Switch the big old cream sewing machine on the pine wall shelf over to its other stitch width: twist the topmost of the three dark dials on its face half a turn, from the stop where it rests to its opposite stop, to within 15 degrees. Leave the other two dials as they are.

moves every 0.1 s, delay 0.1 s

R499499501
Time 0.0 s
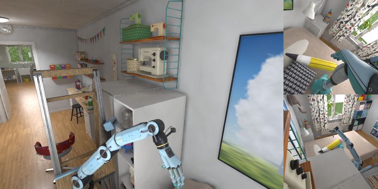C517 R532644386500600500558500419096t515488623i521606624m504606625r487607622l472604602e443649438

R499498501
R499496501e500497500
R499492501e501494500
R498487502e501490501
R498482502e503488500
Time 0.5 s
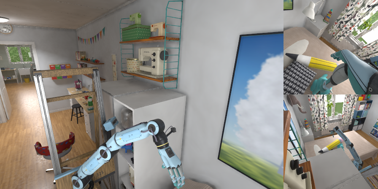C517 R532643386500600500558500419096t515488623i521606624m504606625r487607622l472604602e444647438

R499478501e504486499
R499474501e506485498
R499471500e516493492
R499467501e519497490
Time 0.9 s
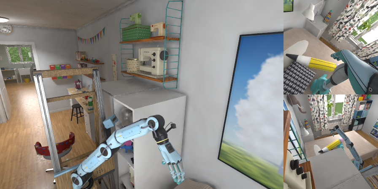C517 R532635386500600500558500419096t515488623i521606624m504606625r487607622l472604602e446643437

R498464502e513490493
R497465504e505480499
R496466505e499472503
R496467505e497470504
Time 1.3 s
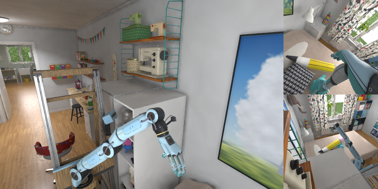C517 R531625387501600500558499419096t515488623i521606624m504606625r487607622l472604602e449638436

R496466505e496469505
R496467505e496469505
R497467505e497470505
R497468505e497470504
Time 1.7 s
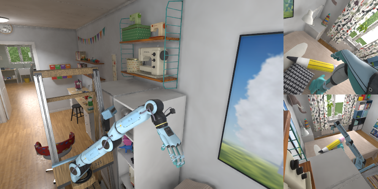C517 R530614388501600500558499419096t515488623i521606624m504606625r487607622l472604602e448628437

R497468505e497470505
R496467505e496470505
R496467505e496469505
R496466505e496469505
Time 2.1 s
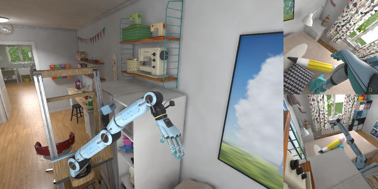C517 R529604390501600500558499419096t515488623i521606624m504606625r487607622l472604602e447618439

R496466505e496469505
R497466505e496469505
R497467505e497470505
R497467505e497470505
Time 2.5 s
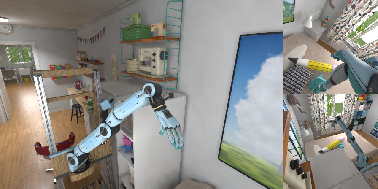C517 R528595391501600500558499419096t515488623i521606624m504606625r487607622l472604602e446608440

R496467505e497470505
R496467505e496469505
R496467505e496469505
R497467505e496469505
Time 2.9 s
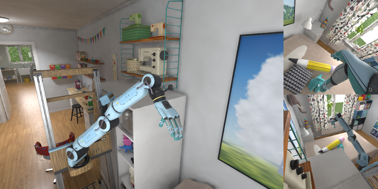C517 R527585393501600500558499419096t515488623i521606624m504606625r487607622l472604602e445598442

R497467505e497470505
R497467505e497470505
R496466505e497470505
R496467505e497470505
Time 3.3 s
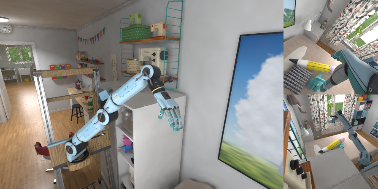C517 R526574394501600499558499419096t515488623i521606624m504606625r487607622l472604602e444588443

R496467505e496469505
R496468505e496469505
R496467505e496469505
R497467505e497470505
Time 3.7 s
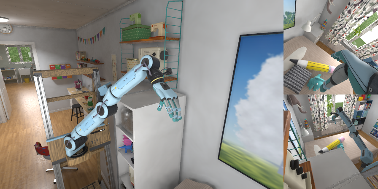C517 R525565395501600500558499419096t515488623i521606624m504606625r487607622l472604602e443578445

R497467505e497470505
R497467505e497470505
R496468505e497470505
R496469505e497470504
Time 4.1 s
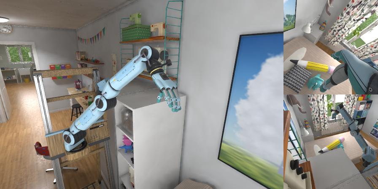C517 R524555397501600500558499419096t515488623i521606624m504606625r487607622l472604602e442568446

R497472504e499473503
R497476504e502479501
R498481503e502484501
R498485503e499489501
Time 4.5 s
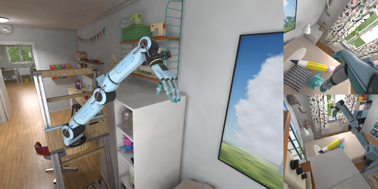C517 R523547398500600500558500419096t515488623i521606624m504606625r487607622l472604602e442561447

Re499491501
R498493502
R498497501
hold
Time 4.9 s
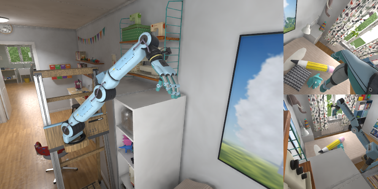C517 R523544399500600500558500419096t515488623i521606624m504606625r487607622l472604602e442558447

R498498501
hold
hold
R502493511500497498500t500502501i500498501m500498500r500498500l500498501e492489509
R505487523500494496500t500505501i500495501m500494500r500494500l500496502e486481516
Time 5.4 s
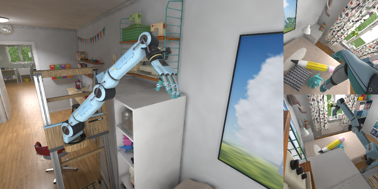C517 R523544399500600500558500419096t515488623i521606624m504606625r487607622l472604602e441558448

R510479541500489493500t500509501i500491501m500491500r500491500l500494503e477470526
R512474554500486491500t500510501i500490500m500489500r500490500l500494503e473467530
R514471563500484489500t500511500i500490500m500489500r500490500e467465533
R512470567500483488500t500511500i500490500m500489500r500489500l501495502e464466532
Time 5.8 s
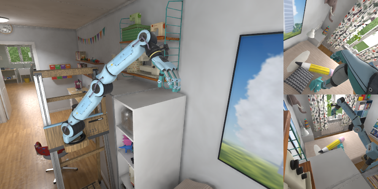C517 R527537414509600501569495428078t515500625i521593625m504594625r488594622l472597606e433548457

R510471570501482487500t500511500i500490500m500489500r500489500l501494503e461467531
R508473571501482486500t500511500i500489500m500489500r500489500l500492503e459470529
R506475572500482486500t500511500i500489500m500489500r500489500l500490502
R505477572500482485500t500510500i500489500m500489500r500489500l500489501
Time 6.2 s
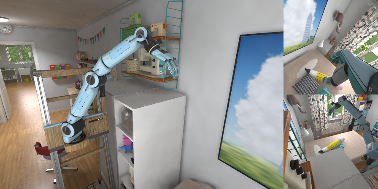C517 R531529433521598504579486441055t515512625i521581625m504582625r488582622l472590609e421538467

R503479572500482485500t500509500i500493500m500493500r500493500l500489500
R502481573500482484500t500503500i500495500m500495500r500495500l500490500
R500483573500482484500t500503500i500496500m500496500r500496500l500496500
R499484573500483483500t500499500i500499500m500499500l500496500
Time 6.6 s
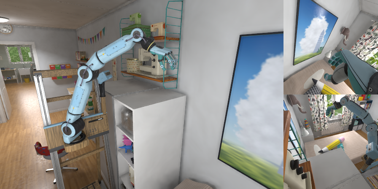C517 R534522459537592510586470460036t515521625i521571625m504572625r488572622l472575610e408532473

R497486574500483483500t500508498i500495499m500498499
R496487574500484483500t500501500i500499500m500499500l500500499
R495488574500484483500t500503500i500498500m500499500l500499500
R494489574500484483500t501509498i500495499m500497499
